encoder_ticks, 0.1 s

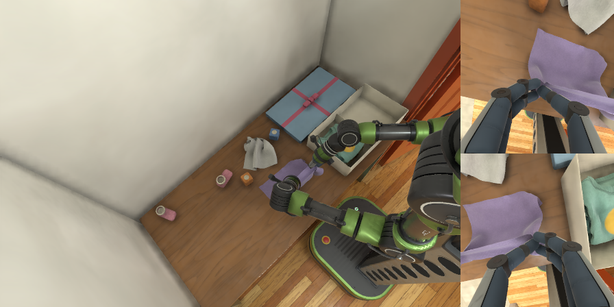R joints -41 -5 89 27 -49 125, 382 71 144, 15 0 -99, -15 -99 -2, 0, tips 0 -6 144, 12 2 146, -12 3 146. L joints 23 -15 98 42 -86 71, 379 259 143, 15 1 -99, 19 -98 2, 0, tips 0 8 144, 12 -3 146, -12 -4 146. Torso joints 835. Base. Camera 155 529 1257, 42 -18 -89, -65 -75 -15
1584,1989,3056,2355,1493,3470,0,0,-6,144,12,2,146,-12,3,146,2306,1877,3158,2525,1070,2854,0,0,8,144,12,-3,146,-12,-4,146,835,0,0,2048

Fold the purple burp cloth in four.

1613,2007,3096,2345,1440,3464,0,0,16,132,12,-15,136,-12,-13,137,2286,1899,3197,2536,1053,2895,0,0,-14,133,12,12,137,-12,13,137,835,0,0,2048
